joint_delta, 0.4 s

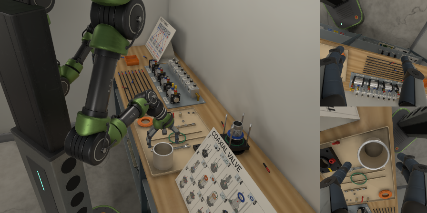R joints -11 -38 128 -35 -68 -118, 269 -244 992, 0 -1 -100, -72 70 0, 106, tips 0 -62 145, 12 61 147, -12 61 147. L joints 7 -6 130 -34 -99 -135, 413 320 1137, 0 0 -100, 42 91 0, 126, tips 0 75 145, 12 -74 147, -12 -74 147. Torso joints 831. Base. Camera -461 -785 1780, 66 51 -55, 61 -79 1

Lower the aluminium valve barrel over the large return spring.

R514500489507519491499i500499500m500500500 B500500500
